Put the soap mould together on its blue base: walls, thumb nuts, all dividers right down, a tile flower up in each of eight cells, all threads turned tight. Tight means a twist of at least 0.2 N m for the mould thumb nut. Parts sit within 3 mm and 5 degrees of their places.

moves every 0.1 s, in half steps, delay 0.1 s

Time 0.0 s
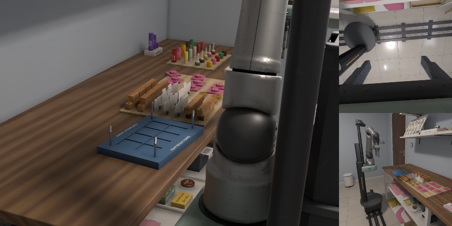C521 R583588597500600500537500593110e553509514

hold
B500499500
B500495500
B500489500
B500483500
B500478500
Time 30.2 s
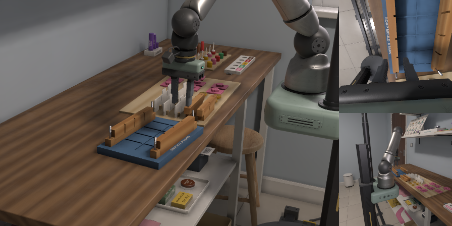C521 R517630613499600500410500543032e570520671

R545500612501496499500
R544500613501496499500
R542500611500494500500
R544502610500494500500
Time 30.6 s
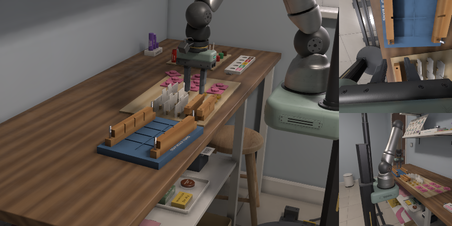C521 R528629638500600500408500539036e584511682

R544508607501494499500
R538520599501494499500
R528540570
R515554539
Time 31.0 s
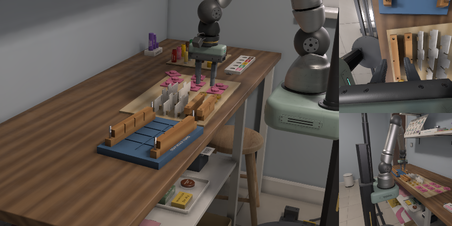C521 R536633661500600500406500535036e592508687

R505550514
R501534504
R500516500
hold
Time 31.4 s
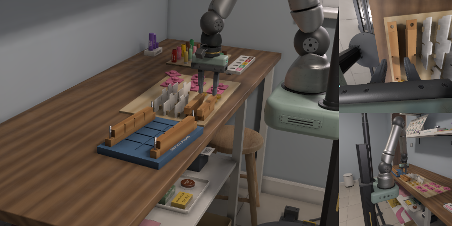C521 R538642664500600500406500535036e585511688

R500500500
hold
R500502500
R501518499500498500500
R503534500
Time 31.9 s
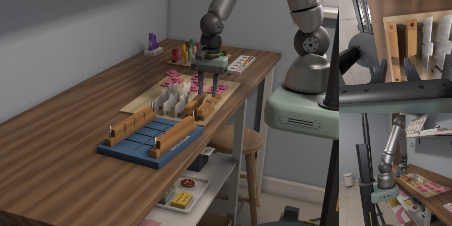C521 R538643664500600500406500535036e584511688

R500540500
R500540500
R500532500
R500522500
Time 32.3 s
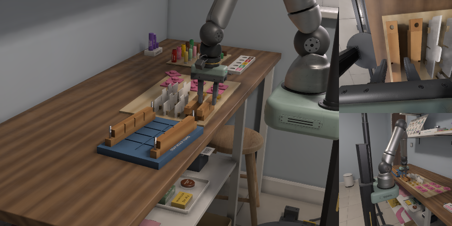C521 R538652664500600500406500534036e576515687

R500512500
R500506500
hold
hold
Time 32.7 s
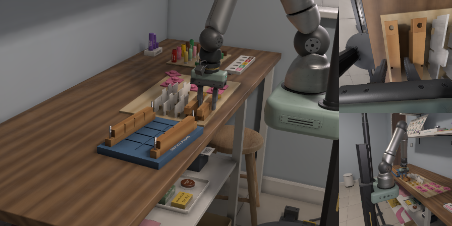C521 R538654664500600500406500534036e575516686

R500500500500500500464
hold
hold
hold
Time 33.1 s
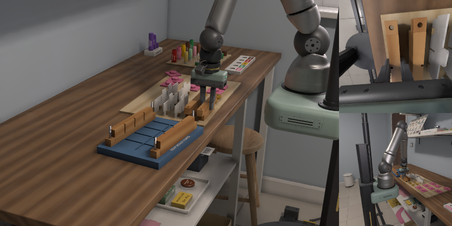C521 R538654664500600500406500534019e575516686

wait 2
R500476500
R500448500
R500420500
R496402498500502500500
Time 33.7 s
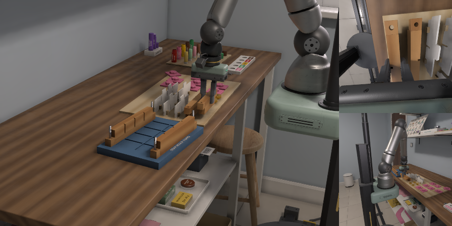C521 R538644664500600500406500534019e585511688

R493392493499510499500
R488398484499524499500
R470430465500552500500
R452462449500578500500
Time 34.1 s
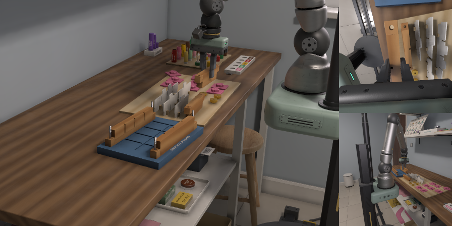C521 R535623660500600500416500554019e599506684

R445484442500588500500
R448496442500590500500
R448500442500590500500
R445502442500590500500
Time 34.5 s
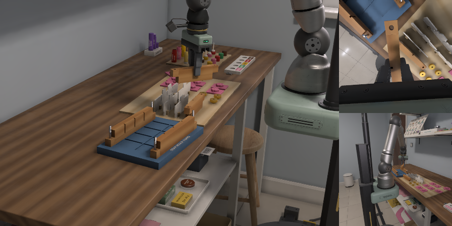C521 R522621647500600500469500595019e587510681

R445502442499592501500
R448506445499588501500
R457526452501574501500
R468546464501556501500
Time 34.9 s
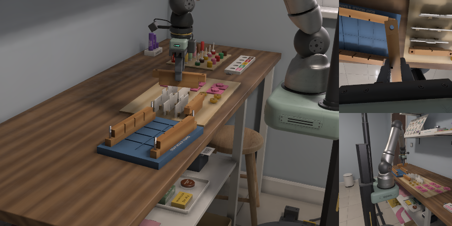C521 R511623635500600501533499594019e576516674

R483560483499530501500
R494560497
R500548500
R501532499
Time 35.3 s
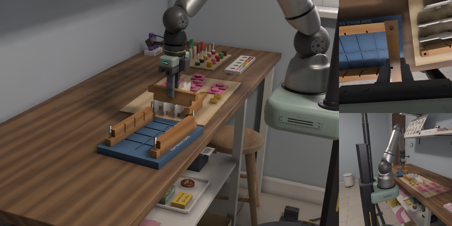C521 R509636632500600500545500589019e569521670

R501516501
hold
hold
hold
R500504500499500499500
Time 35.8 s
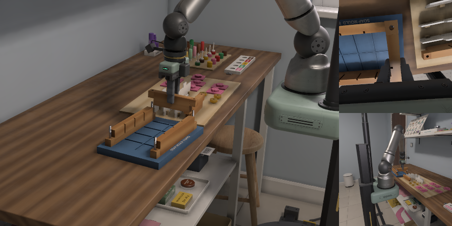C521 R509638632500600500545500589019e568521670

R499510499494500497500
R499512499
R501512499
R501512499
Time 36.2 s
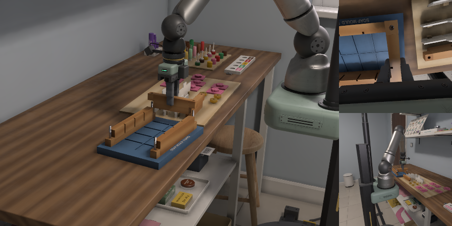C521 R509640632501600497545502589019e566523671

R500512500
R500512500
R499512501
R499512501
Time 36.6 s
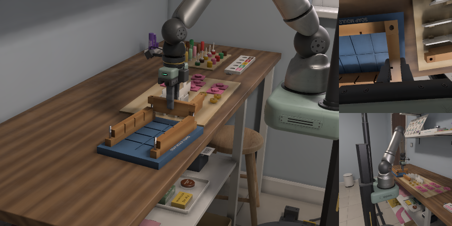C521 R509643632501600498545502589019e564524670

R500512500
R501516501
R501518501
R500518500503500500500
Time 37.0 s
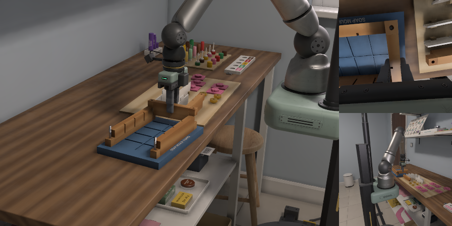C521 R509647632501600497545502589019e563525670

R500518500504500502500
R500516500
R503510500501500501500
R501506501
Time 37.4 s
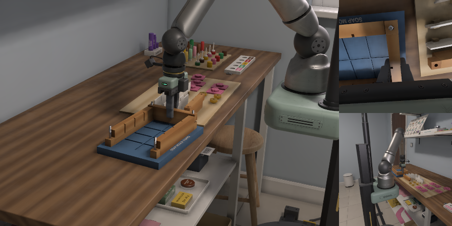C521 R509650632500600500545500589019e561527668

R500506500
hold
hold
R500500500500500500513
hold
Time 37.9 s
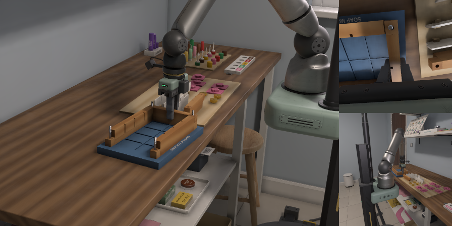C521 R509651632500600500545500589019e561527667

hold
hold
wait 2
R500472500
R500440503
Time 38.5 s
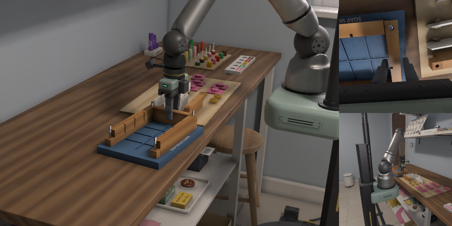C521 R509650632500600500545500589032e562526668

R504414507500490500500
R509404516500476500500
R522430540500444500500e545464548
R534468562501414499500
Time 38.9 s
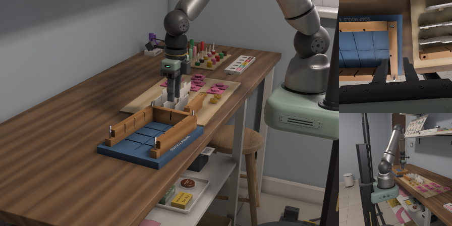C521 R511631635499600500531500595032e573517675

R536492573501402499500
R539498570500400500504
R538500572500398500500
R538502572501400499500
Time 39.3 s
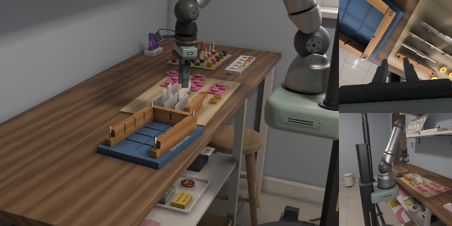C521 R519629651499600500458500591036e581512686

R536508567501406499500
R532518560499414499500
R523538542499438499500
R512556524501464499500
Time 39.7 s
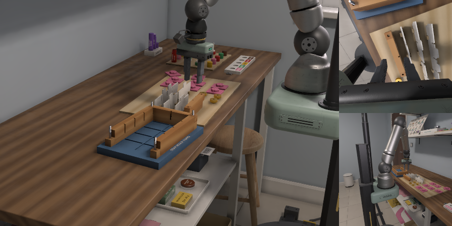C521 R527632665500600500410500545036e585511694

R505552509501484499500
R503536503500496500500
R501518501
hold
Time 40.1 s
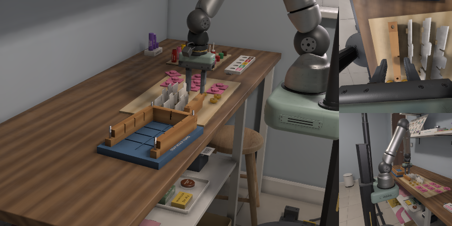C521 R528642667501600500406501534036e579514695

hold
hold
R499518499
R500534500
R500542500
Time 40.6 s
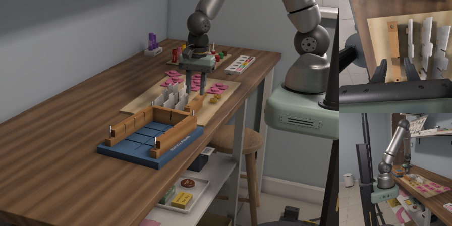C521 R528645667500600500406500534036e576516695

R500540500
R500532500
R500522500
R500512500
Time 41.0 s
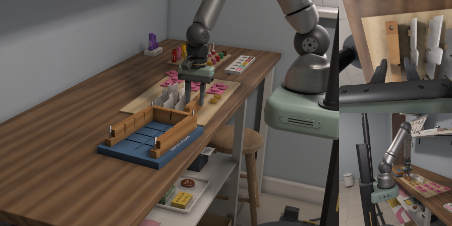C521 R528653667501600500406500534036e570520694

R500506500
hold
hold
R500500500500500500464
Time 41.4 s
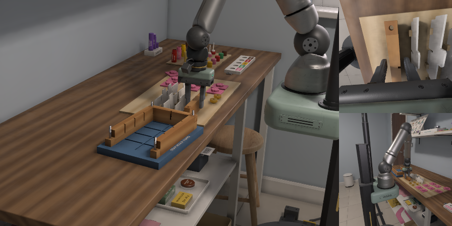C521 R528654667500600500406500534036e570520694

hold
hold
hold
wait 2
R500472500
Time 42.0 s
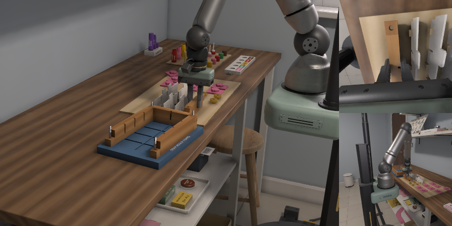C521 R528654667500600500406500534019e570520694

R500440500
R500410500
R497390497500502500500
R489388480500512500500
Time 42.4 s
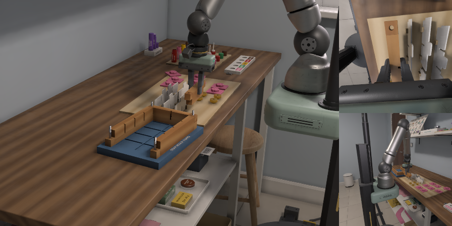C521 R528636667500600500406500535019e584512694

R479404454500524500500
R461438424500540500500
R449472402500552500500e447520479
R442492392500558500500
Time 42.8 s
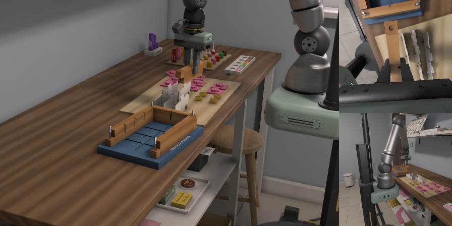C521 R520621652500600501420500560019e584511688

R444500391500560500500
R445502390499560501500
R442502392499560501500
R444500391499562501500
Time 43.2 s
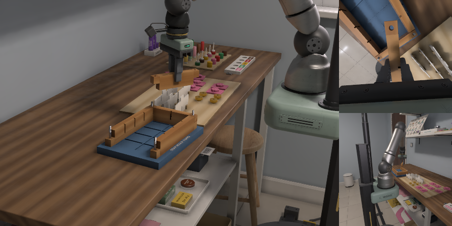C521 R507621627501600500456500590019e569520677

R442500390500562500500
R444500391500560500500
R442500392500560503500
R444500391500560503500
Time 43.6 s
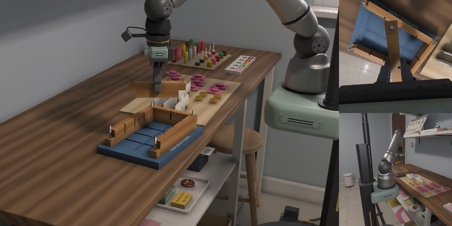C521 R494621603501600501502499600019e558532659

R445504392499560501500
R447518401499556501500
R454536417500546503500
R474558453499526501500
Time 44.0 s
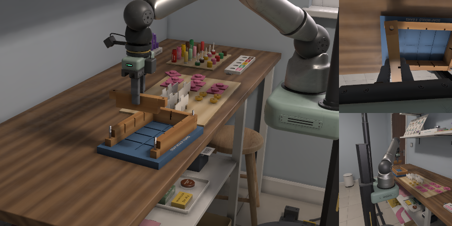C521 R483625581501600501542499591019e550553639

R490568487499508501500
R497554503
R499538501
R499518501
